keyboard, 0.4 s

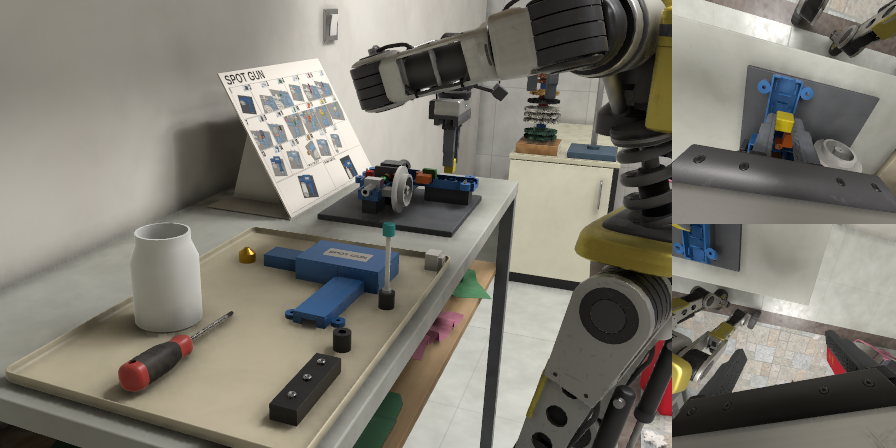R 436 170 1446, 0 100 0, -4 0 100, 110. L 228 290 1301, 0 100 0, -39 0 -92, 23. Base. Camera 391, 0 31 95, 100 -1 0

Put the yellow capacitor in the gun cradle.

L> d3 f2 w5 x4
